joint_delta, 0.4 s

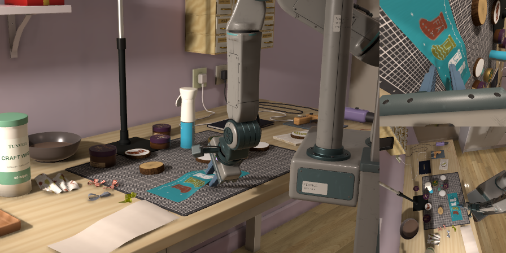R joints -104 53 -3 128 57 -43 94, 108 459 30, 52 48 -71, 53 47 71, 25. Torso joints 550. Camera -1199 56 516, 91 33 -25, 34 -94 1

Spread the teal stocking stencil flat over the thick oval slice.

R449502498450599525444500 T501
